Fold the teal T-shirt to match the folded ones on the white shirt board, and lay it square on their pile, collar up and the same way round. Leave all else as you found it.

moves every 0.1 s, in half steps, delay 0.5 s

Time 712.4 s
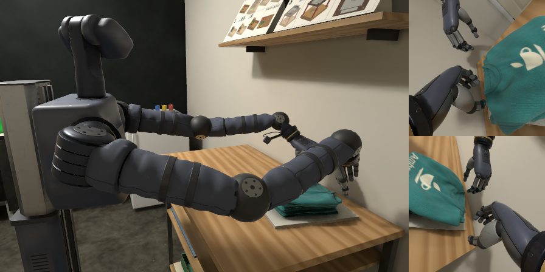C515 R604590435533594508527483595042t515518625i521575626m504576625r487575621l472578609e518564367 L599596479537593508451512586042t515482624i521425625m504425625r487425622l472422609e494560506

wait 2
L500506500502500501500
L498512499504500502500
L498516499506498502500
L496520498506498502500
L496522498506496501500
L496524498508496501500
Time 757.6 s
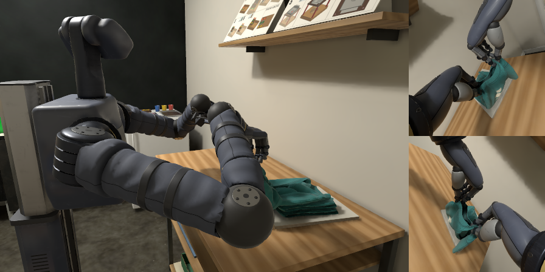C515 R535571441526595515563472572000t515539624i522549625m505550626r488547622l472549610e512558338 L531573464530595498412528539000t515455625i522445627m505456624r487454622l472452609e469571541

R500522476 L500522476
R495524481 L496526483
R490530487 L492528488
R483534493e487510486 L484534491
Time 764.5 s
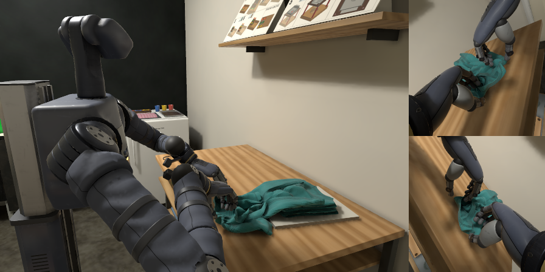C515 R509609435521597514564476573033t515523624i521570625m504571625r487571621l472573609e499581332 L505609462525597496411524538032t515477625i521430626m504429625r488430622l472427610e445586548

R529442484495506507500 L517444527501494507500
R536442483497506507500 L522444529500494509500
R545444482497506507500 L529444534500494509500
R551448483495506507500 L533446538500494509500
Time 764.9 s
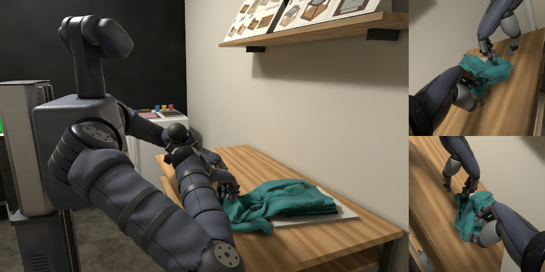C515 R510598432516598511568481571033t515523624i521570625m504571625r487571621l472573609e503574332 L506598464520598497408519535032t515477625i521430626m504429625r488430622l472427610e452579549

R557450483495506507500 L541450542501494507500
R562454483497506507500 L544454543501494507500
R566458483498506506500e506468501 L548458545501494507500
R569462482498506506500e506470501 L552462546501494507500
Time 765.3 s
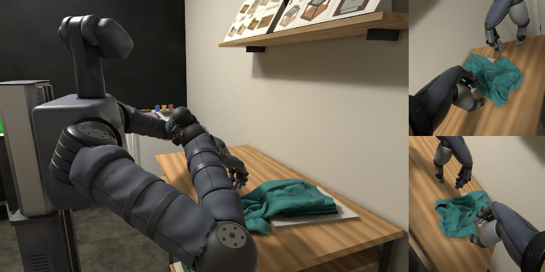C515 R516585428512599508571486569033t515523624i521570625m504571625r487571621l472573609e506565331 L509586471514599498406514531032t515477625i521430626m504429625r488430622l472427610e456571550

R573466483496506505500 L554466547499496506500
R572472485496504505500 L554470545500496504500
R569476486498504506500 L553476543500496504500
R566480487498504504500 L551480539500496504500
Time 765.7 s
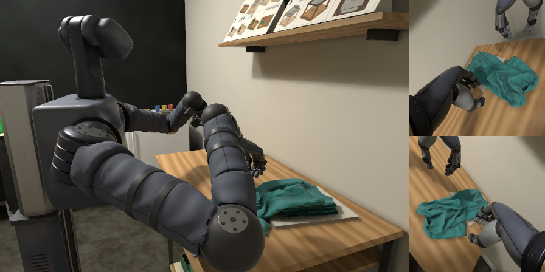C515 R529575425507600504575492566033t515523624i521570625m504571625r487571621l472573609e508558331 L518575480508600499404508527032t515477625i521430626m504429625r488430622l472427610e458565551

R562484488499504502500 L548482536500496504500
R552486490499504502500 L541486531501496503500
R531492494 L523492518
R509498500498500499500 L506498507
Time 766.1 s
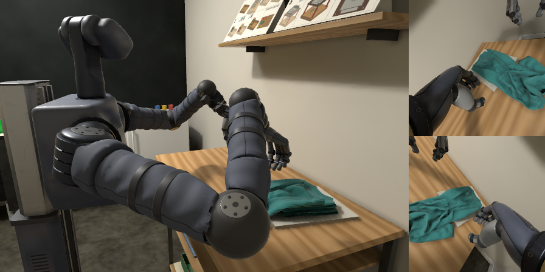C515 R544568421502600501577497563033t515523624i521570625m504571625r487571621l472573609e510554333 L529568490503600500403503524032t515477625i521430626m504429625r488430622l472427610e461561550

hold
R498498499
R502500501t500496500i500504500m500503500r500504500l500504500 Lt500503500i500497500m500497500r500496500l500497500
R510500511501500498500 L492504494500502500500t500504500i500496500l500496500
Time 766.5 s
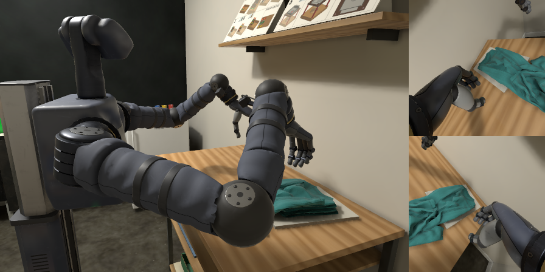C515 R556565419500600501579500561033t515523624i521570625m504571625r487571621l472573609e511552336 L539565497500600500402500521032t515477625i521430626m504429625r488430622l472427610e464558549

R521502522502502496500m500503500 L481508489500504500500m500497500r500496500
R528502532501502494500 L474512489501506498500
R532504538501502492500 L470514489501506498500
R534506541502502490500 L467516486501508498500
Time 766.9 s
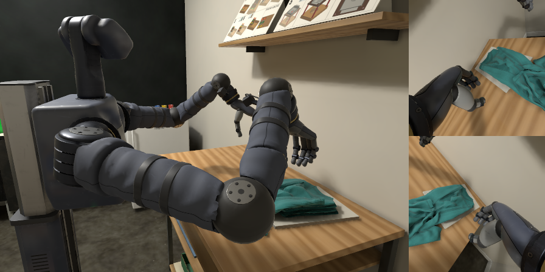C515 R557565419500600500579500561033t515523624i521571625m504571625r487571621l472573609e512552337 L539565497500600500402500521032t515477625i521430626m504429625r488430622l472427610e464558549

R536510544504502491500 L467520481501508498500
R538512549504502491500 L466522479500508500500
R539514552503502488500 L466524479500510500500
R539518556503502488500 L466528479501510498500
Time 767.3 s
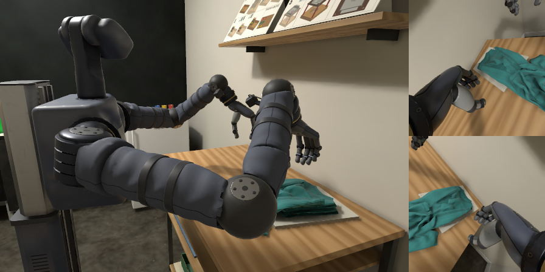C515 R562565424503600500580497560040t515520624i521574625m504574625r487575621l472577609e514552342 L535567495501600500403501524039t515480625i521426626m504426625r488425622l472423610e462560551

R537520560503502488500 L465530476501510498500
R534522563503502488500e509504550 L466530472501512498500e481510509
R531524564504504486500 L469532471501512498500
R527524564504504486500 L471534472501510498500
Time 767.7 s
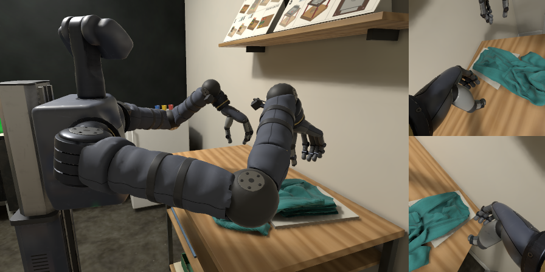C515 R571568435511599503580490559040t515519624i521574625m504574625r487575621l472577609e517554351 L527572490502600501405502531040t515481625i521426626m504426625r488425622l472423610e458563552

R524526565503502488500 L474536469501510498500
R522528566504502491500 L479536469500510500500
R520532565503502493500 L480538470500510500500
R518536564503502493500 L480538470500508500500
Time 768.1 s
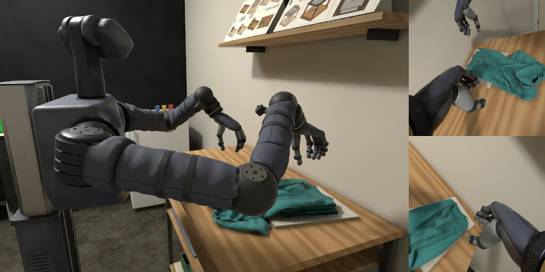C515 R578572447518598504580483558040t515519624i521574625m504574625r487575621l472577609e519555362 L520578486504600501408503538040t515481625i521426626m504426625r488425622l472423610e454566554

R515538561503502493500 L482538471500506500500
R512538558501502492500 L484536471500506500500
R511538555501502494500 L488536473500506500500
R508536552502502494500 L490534474500506500500
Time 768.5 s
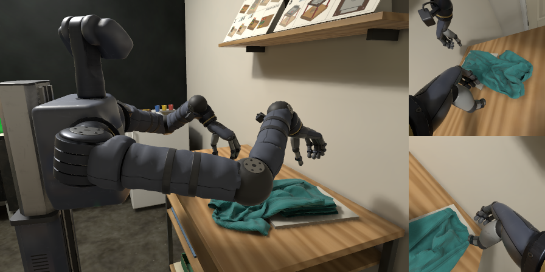C515 R584578461525597506580476556040t515519624i521574625m504574625r487575621l472577609e520558375 L515585479505600501411504545040t515481625i521426626m504426625r488425622l472423610e452570553

R506534546502502494500e489506545 L492530477500506500500
R504530541e489500541 L494528480500506500500
R503522534502502496500e491496535 L495522482500504500500
R502512520e495496522 L497514488
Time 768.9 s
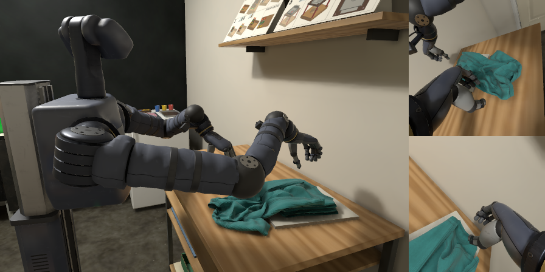C515 R587586474530595506579472554040t515519624i521574625m504574625r487575621l472577609e518561388 L512594473505600501413504549040t515481625i521426626m504426625r488425622l472423610e452575551

R501504507501500498500e499496506
Re501498498
hold
hold
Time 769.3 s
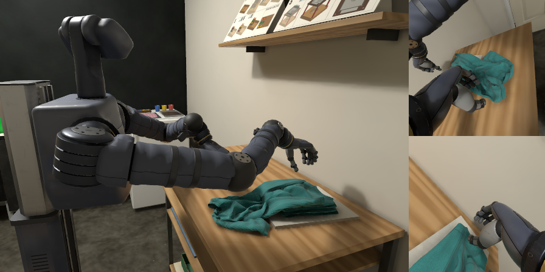C515 R588593484532594507579469553040t515519624i521574625m504574625r487575621l472577609e516561397 L510600468505600501415504553040t515481625i521426626m504426625r488425622l472423610e453578549

hold
R500504500498500504500 L502500496500496500500
R501508498499502506500e500490504 L503502493499490502500
R503510499499502508500e500486511 L504506491499484502500
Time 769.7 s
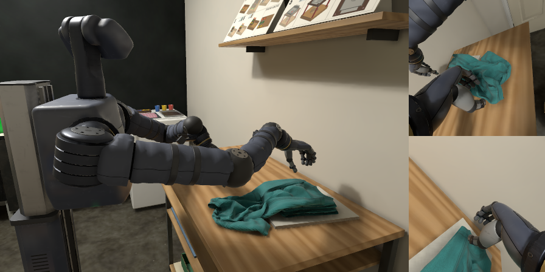C515 R589594486533594507579468553040t515519624i521574625m504574625r487575621l472577609e515560398 L510601467505600501415504553040t515481625i521426626m504426625r488425622l472423610e453579549

R503512499497502512500e496486514 L507510490499482502500
R502514501498502514500e496486520 L505516489498480504500
R504516502499502513500e495486522 L505520489498478504500
R504520502498502514500e490488524 L504522491499478502500
R502522501498502514500e490490528 L503526493499476502500
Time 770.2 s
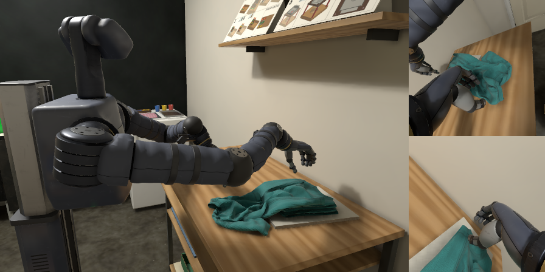C515 R589595486531595507580470552040t515519624i521574625m504574625r487575621l472577609e515559399 L510602466504600501413503549040t515481625i521426626m504426625r488425622l472423610e455580547

R502522501497502512500e488492528 L502528496498478504500
R500522500498502510500e491494526 L503528499499482502500
R500524500499500508500 L500532500499488502500
R500522500498500506500 L498534499500492500500
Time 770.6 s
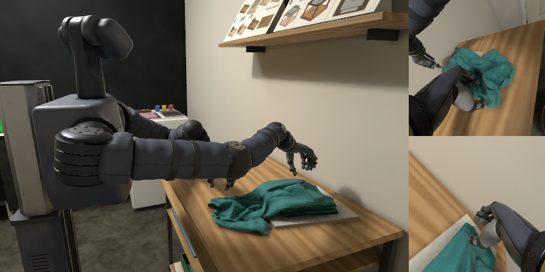C515 R589599486521598505583479552040t515519624i521574625m504574625r487575621l472577609e514556404 L511605464502600500406502535040t515481625i521426626m504426625r488425622l472423610e457584543

R500520500498500506500 L500532500500494500500
R502516501500500504500 L500528500500494500500
R500510500 L500518500
R501504498499500502500
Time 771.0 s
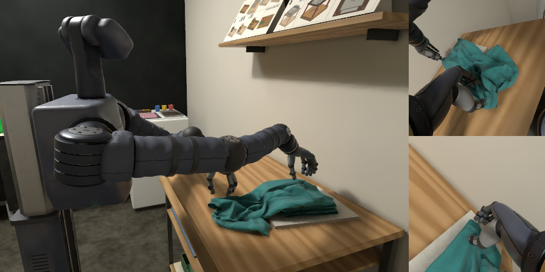C515 R589604486512599503585488551040t515519624i521574625m504574625r487575621l472577609e512555409 L512611464500600500402500521040t515481625i521426626m504426625r488425622l472423610e457588540

hold
hold
L500498500
Rt500499500
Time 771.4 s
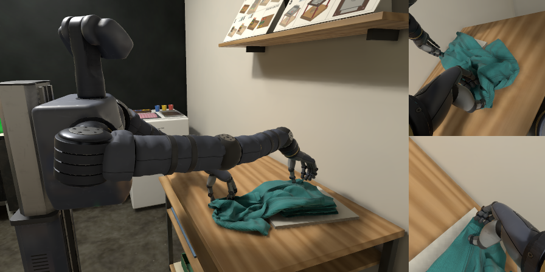C515 R589607486509600502586491551040t515519624i521574625m504574625r487575621l472577609e510556413 L512618464500600500401500516040t515481625i521426626m504426625r488425622l472423610e455591539

Rt500505500i500495500m500495500r500495500l500495500 Lt500493500i500506500m500505500r500506500l500503500
hold
Ri500495500m500495500l500495500 Lt500493500i500506500m500505500r500506500l500503500
Rt500504500i500495500m500495500r500496500l501495500 Lt500494500i500506500m500505500r500506500l500504500
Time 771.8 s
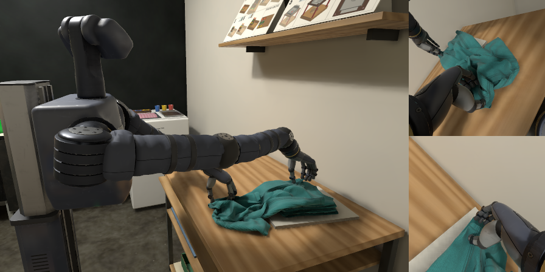C515 R589607486508600502586492551040t515520624i521574625m504574625r487575621l472577609e509555414 L512618463500600500401500516040t515481625i521426626m504426625r488425622l472423610e455591539

Rt500504500i500495500m500495500r500496500l501495500 Lt500495500i500506500m500505500r500506500
Rt500505500i500495500m500495500r500496500l500495500 Lt499495500i500507500m500505500r500506500l500504500
Rt500505500i500495500m500495500r500496500l500495500 Lt499495500i500507500m500505500r500506500l500505500
Rt500506500i500495500m500495500r500496500l500495500 Lt500495500i500507500m500505500r500506500l500505500
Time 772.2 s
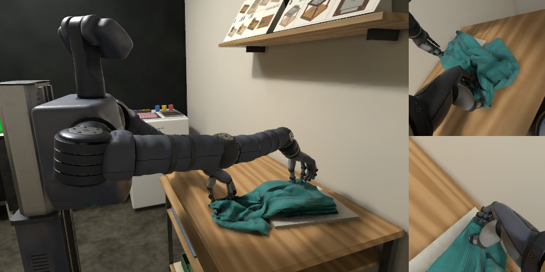C515 R589607486508600502586492551033t515522624i521570625m504570625r487571621l472573609e509555414 L512618463500600500401500516029t515475625i521431626m504430625r488430622l472425610e455591539

Rt500506500i500495500m500495500r500496500l500495500 Lt500494499i500507499m500505500r500506500l500506500
Rt500507500i500495500m500495500r500496500l500495500 Lt500494499i500507499m500505500r500506500l500506500
R502504501499500502500t500507499i500495500m500495500r500496500l500495500 Lt500495500i500506500m500505500r500506500l500506500
Rt500508499i500495500m500495500r500496500l500495500 Lt500496500i500505500m500505500r500506499l500506500
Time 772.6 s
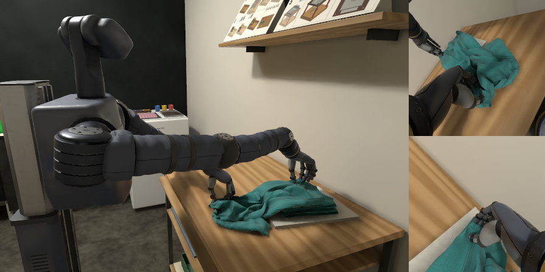C515 R589607486508600502586492551025t515525625i521564625m504564625r487566621l472567609e509555414 L512618463500600500401500516017t515469625i521438626m504436625r488437622l472430610e455591539

R500504500t500507499i500494500m500495500r500496500l500495500 Lt500495500i500507499m500505500r500506499l500506500
Rt500506500i500494500m500495500r500495500l500495500 Lt500493500m500505500r500506500l501507499
Rt500505500i500494499m500495500r500495500l500495500 Lm500506499l501507499
Rt500506500i500493499m500494500r500495500l500495500 Lt501496498i500503499m500506499l500506500
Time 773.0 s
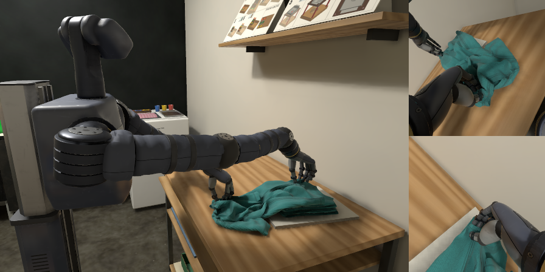C515 R589607486508600502586492551013t515530625i521558626m504558625r487561621l472560609e508555416 L512618463500600500401500516004t515463624i521446626m504442625r488445622l472437610e455591539

Rt500507499r500495500l501496500 Lt502487496i499506498m500503499l500505500
Rt500507499i500497499m500498499r500494500 Lt504472488i498515494m501505497
Rt502520493i499491496m501494497r500495500 Lt506458479i497521490m501508495
Rt504534484i498483492m501490494l500499500 Lt507455475i498524488m501508495
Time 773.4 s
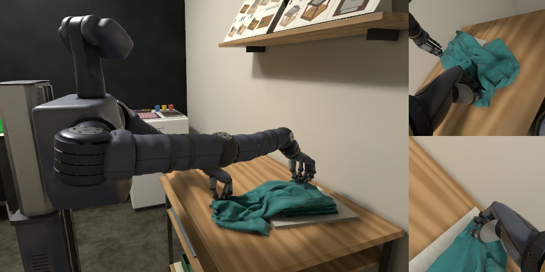C515 R589608486507600502586493551001t515536625i521552626m504552626r487555621l472553609e508555416 L512618463500600500401500516000t514462626i521449626m504448626r487453622l473446609e455591539

Rt506544475i497478488m501487492
hold
hold
Rt506539477
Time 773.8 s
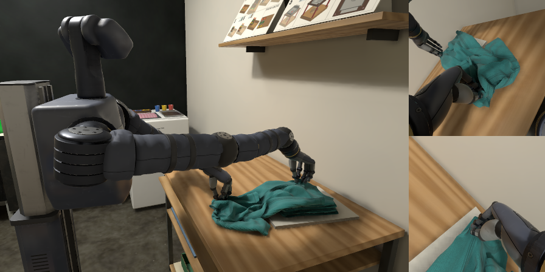C515 R589608486507600502586493551000t515537626i521549625m504550626r487549622l473550609e508555416 L512618463500600500401500516000t513461625i520449626m504453624r488453622l472451609e455591539

hold
L503500499
hold
hold
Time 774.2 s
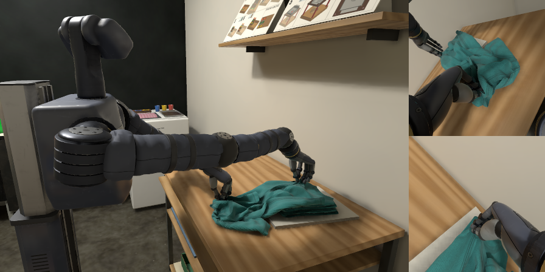C515 R589608486507600501586493551000t515542624i522549625m505550626r487547622l472549609e508555416 L512618463500600500401500516000t512457625i521449626m504452624r488453622l472451609e455591539

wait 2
R503496499 L498494499
R503488499502500496500 L496488498501502498500
R501482498501500494500 L494480498
R500480496501498494500 L494478498501502498500
R502476496502498494500 L493476495501502498500
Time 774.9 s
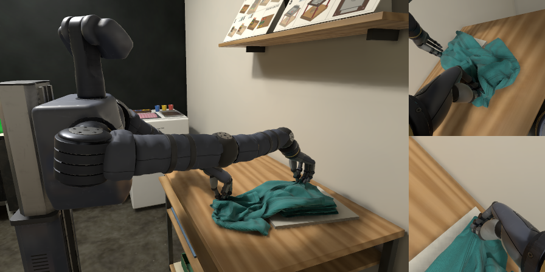C515 R589608486507600501586493551000t515542624i522549625m505550626r487547622l472549609e508555416 L512618463500600500401500516000t512457625i521449626m504452624r488453622l472451609e455591539

R502476496503498493500 L493474497502504496500
R502474496501498492500 L493472497
R502474496501498492500 L493472497501502498500
R501476498501498494500e511486481 L493474495501502498500e512486503
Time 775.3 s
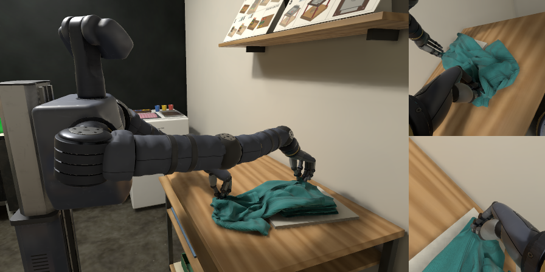C515 R590605485511599502585490552000t515542624i522549625m505550626r487547622l472549609e511555411 L511614463501600500402501517000t512457625i521449626m504452624r488453622l472451609e456590539

R502478496501498494500 L494476498501504498500
R501482498502498494500 L496480498501502498500
R501486498502498496500 L496484498501502498500
hold
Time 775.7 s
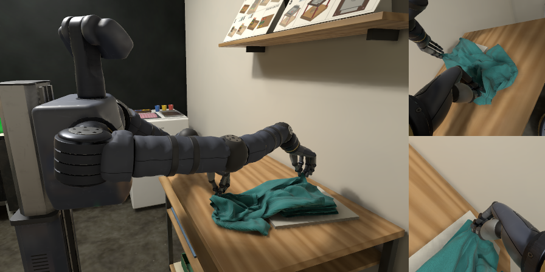C515 R590599485516599503584485553000t515542624i522549625m505550626r487547622l472549609e514554405 L510608462503600501402503519000t512457625i521449626m504452624r488453622l472451609e458588539

L498496499
hold
hold
hold
